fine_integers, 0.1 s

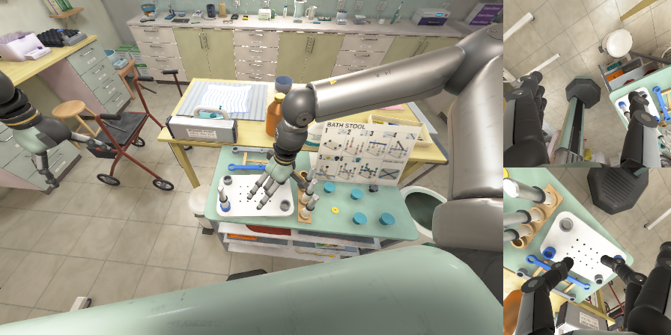R 417 -145 242, -1 4 -100, -53 85 4, 41, tips 0 -30 145, 23 102 129, 0 29 146, -23 102 130. L 517 429 365, -1 0 -100, 65 -76 -1, 126, tips 0 76 145, 23 -74 147, 0 -74 147, -23 -74 147. Base. Camera 128 -10 764, 59 -10 -80, -16 -99 0
41738,-14457,24189,8682,-30157,-639,4112,0,-3028,14493,2303,10232,12934,0,2854,14625,-2303,10203,12955,51657,42934,36514,-29405,-10951,70,12610,0,7574,14486,2303,-7403,14656,0,-7403,14656,-2303,-7403,14656,0,0,0

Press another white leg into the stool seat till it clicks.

40512,-19471,23613,7822,-30369,-576,4137,0,-3037,14472,2303,10151,12987,0,2923,14602,-2303,10173,12982,51650,42925,36508,-29394,-10943,59,12610,0,7574,14486,2303,-7403,14656,0,-7403,14656,-2303,-7403,14656,8,11,2
